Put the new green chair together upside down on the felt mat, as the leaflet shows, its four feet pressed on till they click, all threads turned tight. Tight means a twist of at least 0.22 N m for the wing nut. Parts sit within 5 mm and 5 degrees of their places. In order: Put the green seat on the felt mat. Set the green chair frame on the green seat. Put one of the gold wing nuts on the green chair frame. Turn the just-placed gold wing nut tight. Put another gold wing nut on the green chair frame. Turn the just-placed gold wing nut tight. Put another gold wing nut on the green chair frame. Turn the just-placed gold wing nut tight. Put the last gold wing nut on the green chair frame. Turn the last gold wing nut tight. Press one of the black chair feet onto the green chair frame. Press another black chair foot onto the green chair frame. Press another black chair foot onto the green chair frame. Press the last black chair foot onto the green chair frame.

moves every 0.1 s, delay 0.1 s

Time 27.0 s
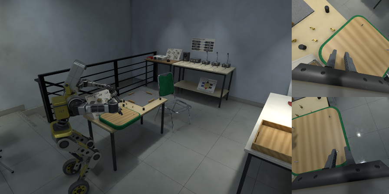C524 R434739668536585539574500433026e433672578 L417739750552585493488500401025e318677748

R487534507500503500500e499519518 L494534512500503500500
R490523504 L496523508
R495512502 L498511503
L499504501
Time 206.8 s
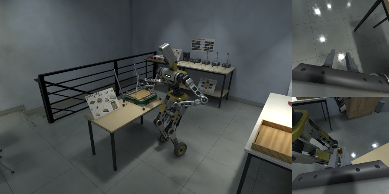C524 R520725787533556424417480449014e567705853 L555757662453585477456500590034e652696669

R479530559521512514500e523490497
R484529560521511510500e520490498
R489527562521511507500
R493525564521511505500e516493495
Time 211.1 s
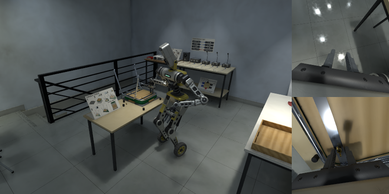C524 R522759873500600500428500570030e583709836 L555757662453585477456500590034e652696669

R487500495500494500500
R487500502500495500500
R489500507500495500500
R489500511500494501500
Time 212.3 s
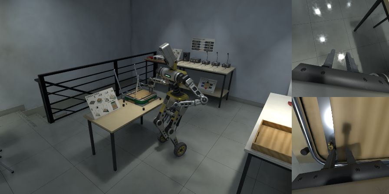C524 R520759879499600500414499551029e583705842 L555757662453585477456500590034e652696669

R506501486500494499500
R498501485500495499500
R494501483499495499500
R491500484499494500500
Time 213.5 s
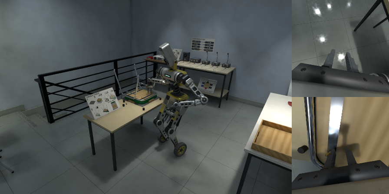C524 R515759874500600499404500528030e581705844 L555757662453585477456500590034e652696669

R510500510500494500500
R513500503500494500500
R514500497501495500500
R514500494501495499500
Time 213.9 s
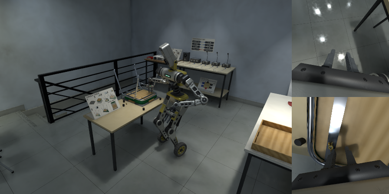C524 R518759878499600499402499520029e583702846 L555757662453585477456500590034e652696669

R510500489500495499500
R503500484499495499500
R500501482499494499500
R497501482499494500500e502503494
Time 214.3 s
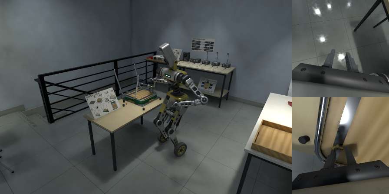C524 R522759874500600501401500512030e587701843 L555757662453585477456500590034e652696669

R492500487500495500500
R488500493500495500500
R486500498500495500500
R485500502500495501500
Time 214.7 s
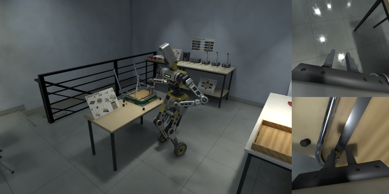C524 R520760869501600500400501504031e587702843 L555757662453585477456500590034e652696669

R488500509500494501500
R494500513500494501500
R499500516500495500500
R500499517501495500500
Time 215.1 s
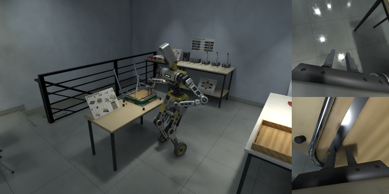C524 R515760871500600499400500495030e583701847 L555757662453585477456500590034e652696669

R506500512500494500500
R511500507500494500500e508496498
R515500503501495500500
R516500499501495500500
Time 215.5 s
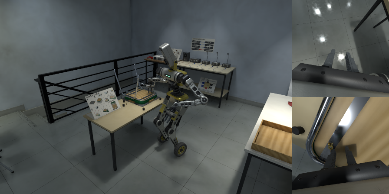C524 R517760876500600499401500486029e583699849 L555757662453585477456500590034e652696669

R513500492500495499500e510502489
R508501486500495499500e505509484
R505501483500495499500e505507486
R502500482499494500500
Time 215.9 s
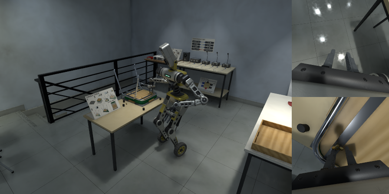C524 R522760874500600501402500479030e588700844 L555757662453585477456500590034e652696669

R497500485499494500500
R491500490500495500500
R487500494500495500500
R485500497499495501500
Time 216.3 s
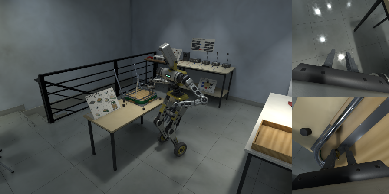C524 R521760867501600501405501470031e588700843 L555757662453585477456500590034e652696669

R486501503499494501500
R490500511500494500500
R493500514500495500500e492500508
R495500516501495501500
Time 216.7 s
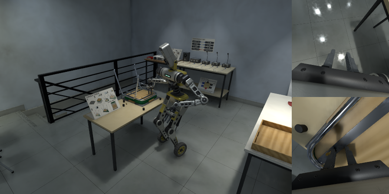C524 R516760868501600500407501463030e584700847 L555757662453585477456500590034e652696669

R502500513500495501500
R508499510500495500500
R512500506500494500500
R515500505501495499500
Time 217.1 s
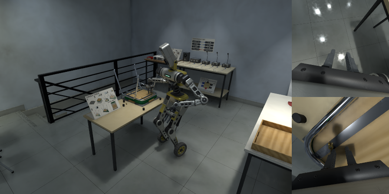C524 R516760873500600499410499456029e584699849 L555757662453585477456500590034e652696669

R511500503501497499500
hold
hold
R500500499
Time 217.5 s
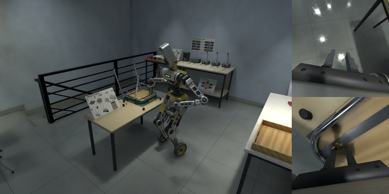C524 R520760875500600500413500451030e587697848 L555757662453585477456500590034e652696669

hold
hold
R500500498
hold
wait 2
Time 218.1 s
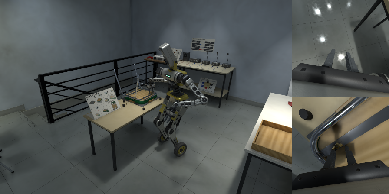C524 R520760875500600501413501451030e587697848 L555757662453585477456500590034e652696669

R504500493499498500500
R507501488499496500500
R508503492
R508506498e505502493
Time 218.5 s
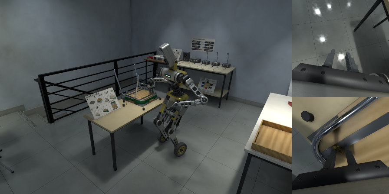C524 R522760872500600500415500447030e589696847 L555757662453585477456500590034e652696669

R505504502
hold
R500500501
R500500500500500500470
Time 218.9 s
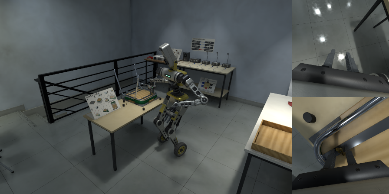C524 R523761872500600500415500448030e590696846 L555757662453585477456500590034e652696669

hold
R500500500
hold
R500500500500503500500
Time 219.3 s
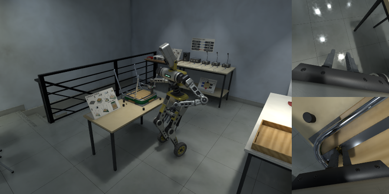C524 R523761872500600500415500448013e590696846 L555757662453585477456500590034e652696669

R500500500500522500500
R500500500500543500500e494520483
R500500500500552500500
R500500500500552500500e490523479
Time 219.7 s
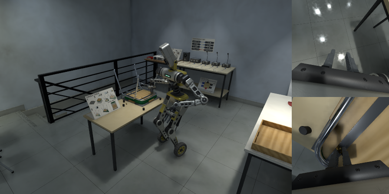C524 R523761872500600500401500489013e589701842 L555757662453585477456500590034e652696669

R500500500500547500500
R500500500500541500500
R500500500500538500500e495507493
R500500500500535500500e498502498
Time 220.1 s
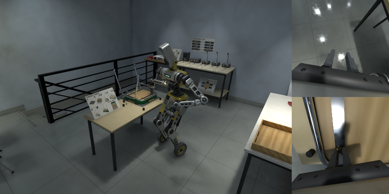C524 R523761872500600500416500555013e585709834 L555757662453585477456500590034e652696669

R501500500500522500500
hold
hold
R500500500500500499500
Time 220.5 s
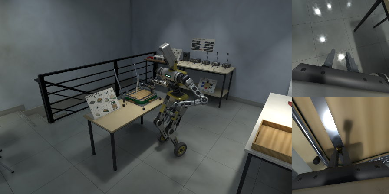C524 R523761872500600500433500574013e584710833 L555757662453585477456500590034e652696669

R500500500500498499521
hold
R500500500500499500500
hold
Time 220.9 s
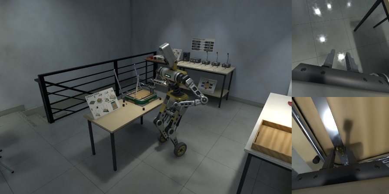C524 R523761872500600500431500573034e584709834 L555757662453585477456500590034e652696669

hold
Re497504496
Re493509490
Re491511488
R500491500e498502499
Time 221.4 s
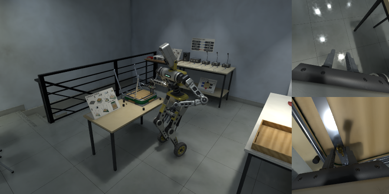C524 R523761872500600500431500572034e583711832 L555757662453585477456500590034e652696669

R499479500e509488514
R490471500498497504500e510482523
R477469499495493510500
R461469498494488515500
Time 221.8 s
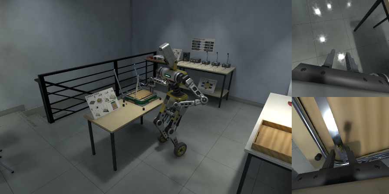C524 R521753872498600499430499571034e584708836 L555757662453585477456500590034e652696669

R447471496494484519500
R442471493495482518500e470504519
R443469491497482515500e465503520
R445468489500483511500e459503519
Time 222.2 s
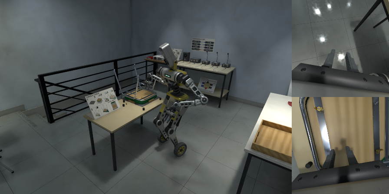C524 R500740870474596487417485554034e575708845 L555757662453585477456500590034e652696669

R447467488502484509500e456500520
R448467487503484507500e456493522
R449468485504484504500e454486523
R450469482505484502500e452481522
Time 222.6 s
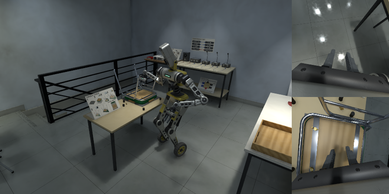C524 R476725865465592481409472531034e556707854 L555757662453585477456500590034e652696669

R450470481507484501500e450476520
R450474478508484499500e448471517
R451478475508483497500
R452486470509482496500
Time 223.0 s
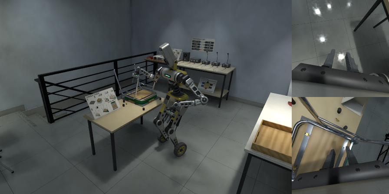C524 R454712856470594482405470504034e533696863 L555757662453585477456500590034e652696669

R454495466510482494500
R463506468509485493500
R474515473507488494500
R483519478505491495500
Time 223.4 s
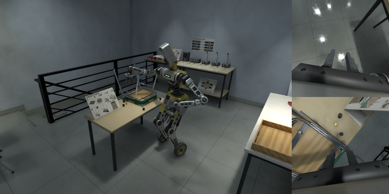C524 R435710842483598489405481475034e511676865 L555757662453585477456500590034e652696669

R489519483503494497500e483475495
R494518487501496498500e487488494
R496517489501497498500e491501493
R496520489501497498500e492516490
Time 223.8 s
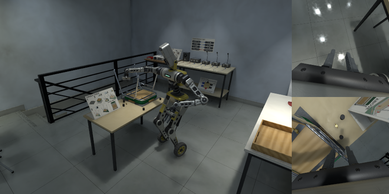C524 R429718834491599495407490464034e501665862 L555757662453585477456500590034e652696669

R496531484502496497500
R497542479503495496500
R500550477502495497500
R503556478502497497500
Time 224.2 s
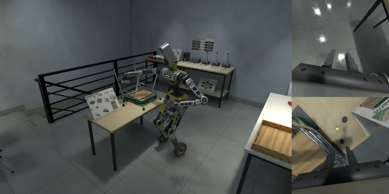C524 R428734826496600498409496458034e497678853 L555757662453585477456500590034e652696669

R506558479502498498500
R507556481501498499500
R507549486
R506537490500499500500
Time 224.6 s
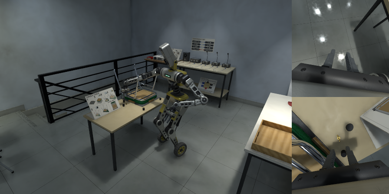C524 R430756818500600500411500455034e496688846 L555757662453585477456500590034e652696669

R504523494
R502511497500500500500
R501504499
hold
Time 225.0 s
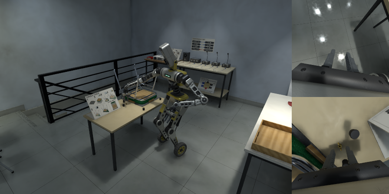C524 R432768815500600500411500454034e496693842 L555757662453585477456500590034e652696669

hold
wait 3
R500499501
hold
hold
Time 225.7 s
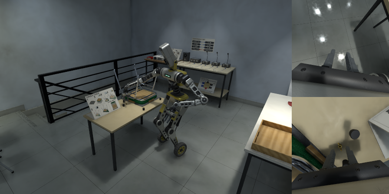C524 R432768815500600500411500454034e496693842 L555757662453585477456500590034e652696669

hold
Re497496501
Re494489503
Re492486504
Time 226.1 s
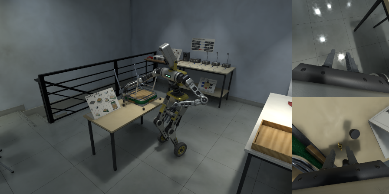C524 R432768815500600500411500454034e496692842 L555757662453585477456500590034e652696669

Re492486504
Re492486503
Re493487502
Re493488501
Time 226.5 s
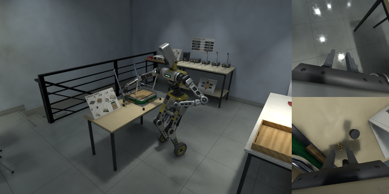C524 R432768816500600500411500454034e493686844 L555757662453585477456500590034e652696669

Re493488500
Re493487500
Re493489499
Re494489499
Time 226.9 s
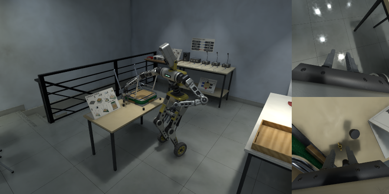C524 R432768816500600500411500454034e490680844 L555757662453585477456500590034e652696669

Re494490498
hold
hold
R500500500
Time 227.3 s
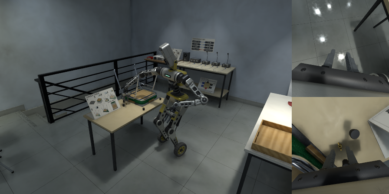C524 R432768816500600500411500454034e488676844 L555757662453585477456500590034e652696669

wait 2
R500508501500495500500
R501516502500490500500
R501519502500491500500
R500517502500494500500
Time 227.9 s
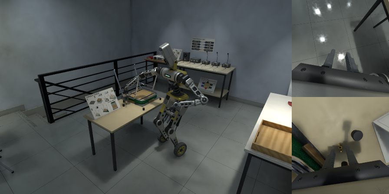C524 R432772816500600500416500446034e488678842 L555757662453585477456500590034e652696669

R500514500
R501511500
R501507500
hold
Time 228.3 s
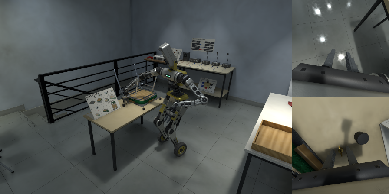C524 R433778816500600500418500443034e488682839 L555757662453585477456500590034e652696669

hold
R499500500501500500466
hold
hold
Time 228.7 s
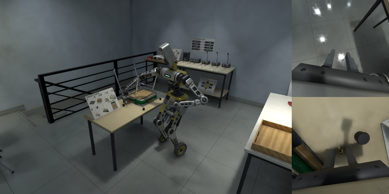C524 R432778816500600500418500443017e488683839 L555757662453585477456500590034e652696669

hold
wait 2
R500487499
R499474500
R495468501501501498500
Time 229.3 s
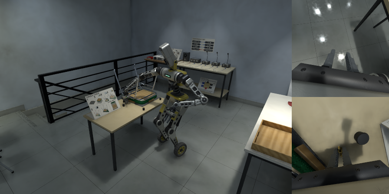C524 R432774816500600501418500443014e488679841 L555757662453585477456500590034e652696669

R491465501502503496500
R487458505504506495500
R486452512505509495500
R492451522504511496500
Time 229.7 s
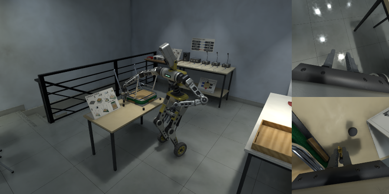C524 R429760817505600504415506447014e486675842 L555757662453585477456500590034e652696669

R500454532503512497500
R508462540500512499500
R513471545498512501500
R518482550498511503500
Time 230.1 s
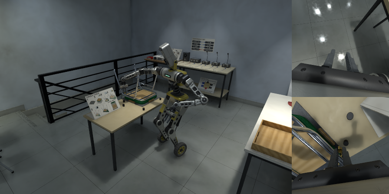C524 R428740831509599506407511464014e489666849 L555757662453585477456500590034e652696669

R520493551497510504500
R519507551497508504500
R517520549498506504500
R514529542499504503500
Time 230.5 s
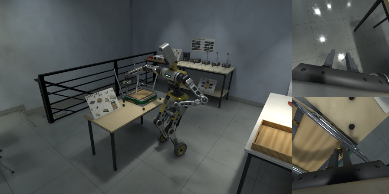C524 R436736853505600501403505478014e500656862 L555757662453585477456500590034e652696669

R510533534500502503500
R505528523
R502519513
R501509505
